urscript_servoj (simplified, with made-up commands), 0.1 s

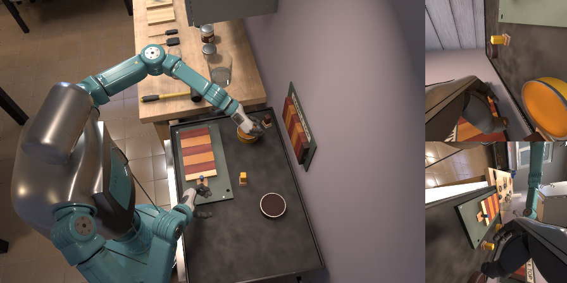R joints 41 49 -18 135 72 -77 -45, 439 -179 1097, 64 1 -77, 0 100 0, 52, tips 15 13 124, 21 80 125, 4 81 125. L joints 98 32 -101 80 67 -25 -32, 687 110 1056, 75 13 -65, -16 99 1, 23, tips 15 -20 124, 15 -73 125, 6 -43 74. Torso joints 335. Base. Camera 465 -576 2126, 2 52 -85, 98 -16 -7
right: servoj([0.7194, 0.8632, -0.3156, 2.3645, 1.2589, -1.3510, -0.7803])
right: rq_move(116)
right: set_thumb([0.015, 0.013, 0.124])
right: set_index([0.021, 0.080, 0.125])
right: set_middle([0.004, 0.081, 0.125])
left: servoj([1.7176, 0.5524, -1.7705, 1.4030, 1.1645, -0.4380, -0.5560])
left: rq_move(194)
left: set_thumb([0.015, -0.020, 0.124])
left: set_index([0.015, -0.073, 0.125])
left: set_middle([0.006, -0.043, 0.074])
set_torso([0.335])
set_base([0.000, 0.000, 0.0000])

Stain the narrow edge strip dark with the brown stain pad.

right: set_thumb([0.015, 0.012, 0.124])
left: servoj([1.6829, 0.5695, -1.7492, 1.3419, 1.0569, -0.4276, -0.4907])
left: rq_move(195)
left: set_index([0.015, -0.072, 0.125])
left: set_middle([0.006, -0.044, 0.074])
set_base([0.000, 0.000, 0.0001])
